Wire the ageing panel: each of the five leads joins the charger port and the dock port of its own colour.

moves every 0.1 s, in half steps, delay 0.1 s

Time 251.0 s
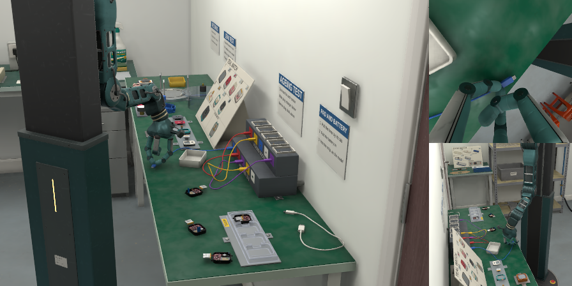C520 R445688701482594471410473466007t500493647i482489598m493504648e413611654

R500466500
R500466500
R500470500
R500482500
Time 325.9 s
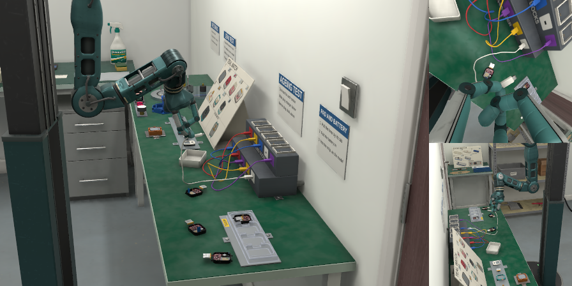C520 R481645659539592495553473419007t500493646i482489598m494504646e407611631

R578500529
R582512523500498504500
R579524517499494508500
R575532513499494512500
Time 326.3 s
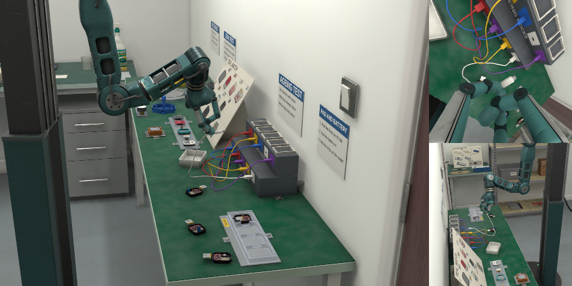C520 R498646665537593495553475419007t500493646i482489598m494504646e424611636

R571540509499492512500
R569544509497492512500
R563544508497492512500
R557542506497492512500
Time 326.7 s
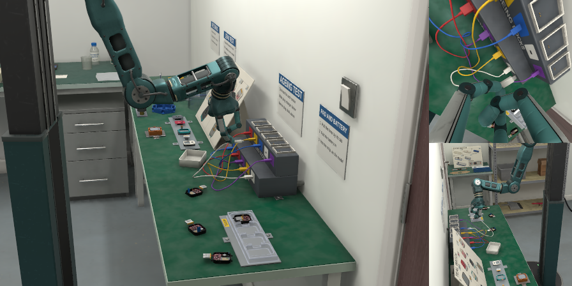C520 R513655667528596495560478423007t500493646i482489598m494504646e442607640

R544538503499494508500
R534532504498496506500
R524524502
R520516503500498502500
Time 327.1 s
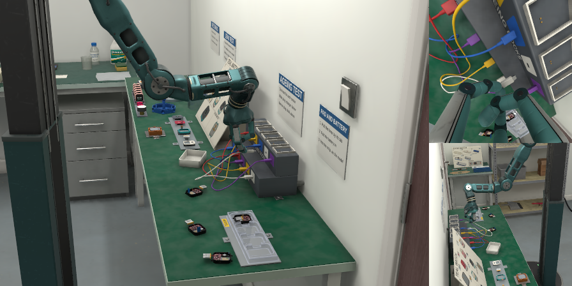C520 R522663668522597494564481426007t500493646i482489598m494504646e456601643

R518510503
R518502503
R510500501
hold
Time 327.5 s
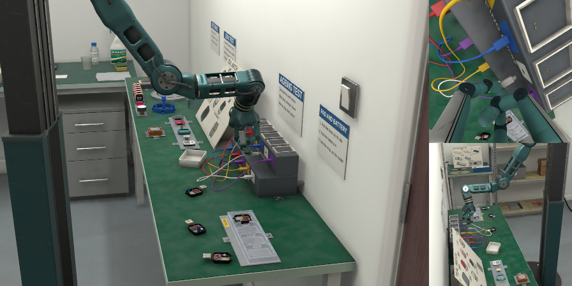C520 R526665669521598494565482426007t500493646i482489598m494504646e461598644

hold
hold
hold
hold
R510500505500500498500
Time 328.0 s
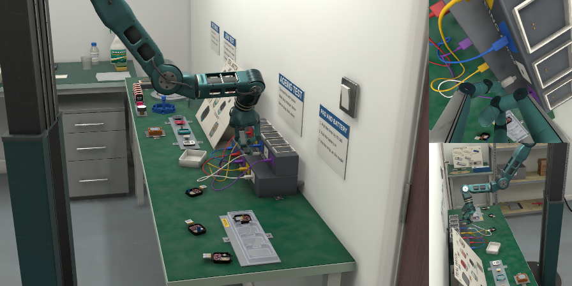C520 R526665669521598495565482426007t500493646i482489598m494504646e461598644

R519500509502500496500
R516498507502500496500
R508498503
R506500502
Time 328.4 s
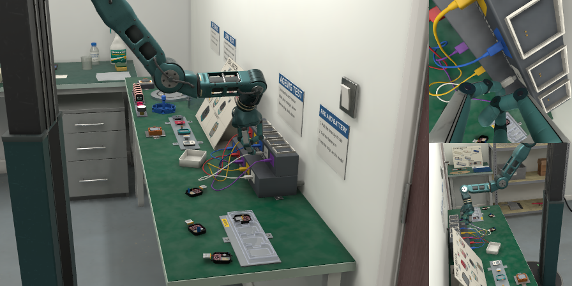C520 R529665670523597495565481426007t500493646i482489598m494504646e463596644

R506500500
R506500500
R506500502
R508498501
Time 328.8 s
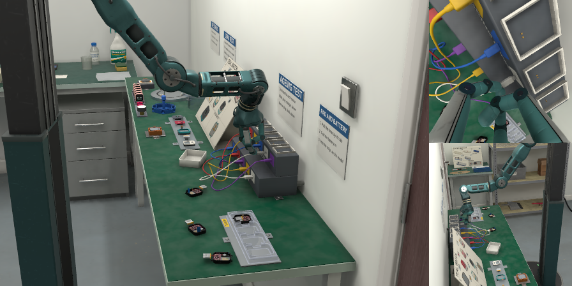C520 R530665670523597495565481426007t500493646i482489598m494504646e464596645

R510498501
hold
hold
hold
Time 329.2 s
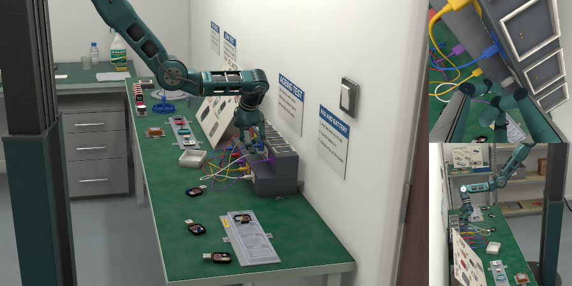C520 R530665670523597495565481426007t500493646i482489598m494504646e465595645

R512498503
R514496503
R516496505
R518496505
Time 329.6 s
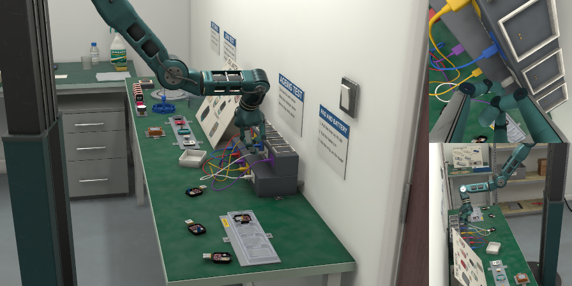C520 R530665670522597495565481426007t500493646i482489598m494504647e466594645

R522496505
R524494506
R524494506
R524496506
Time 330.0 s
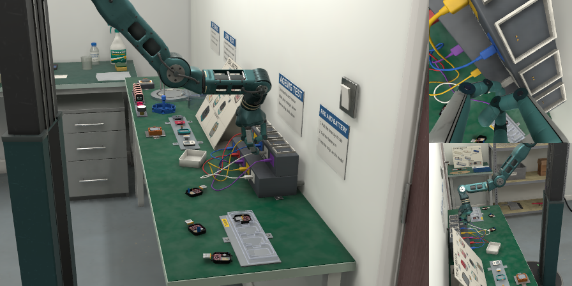C520 R531664670522597495565482426007t500493646i482489598m493504647e468593645

R526494506
R528494506
R528494506
hold
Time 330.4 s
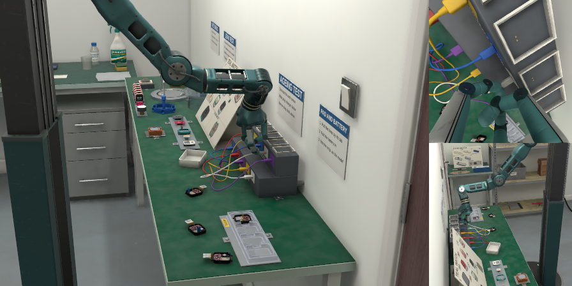C520 R532664670521598495565482426007t500493646i482489598m493504647e469592646

hold
R522496505
R516496505
R512498503
R506498502
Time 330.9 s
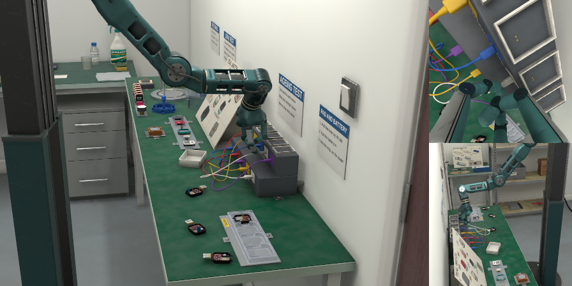C520 R532664670522597495565482426007t500493646i482489598m493504647e468593646

R504500502
R500500502
hold
hold
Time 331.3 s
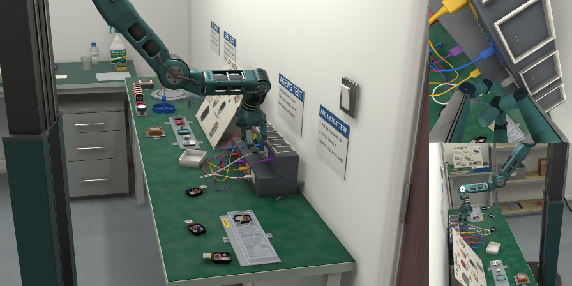C520 R531664670523597495564481426007t500493646i482489598m494504647e466594645

R500500500t500491500m495503501
Rt500487501m487508505
Rt500487500m485509506
Rt500489500m484509506
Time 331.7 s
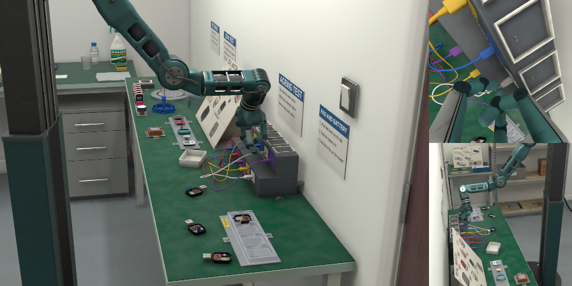C520 R532664670523597495564481426018t500484646i482489598m487507649e466594645

Rt500498500m497502502
Rt500502501m503498501
Rm506496500
hold
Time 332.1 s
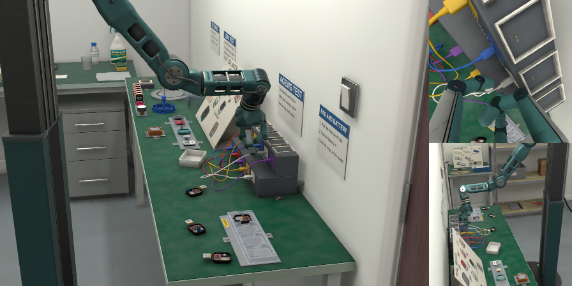C520 R531664670523597495564481426026t500480647i482489598m481511653e466594645

hold
R496496500500498500500
R492490499
R486486497500498502500
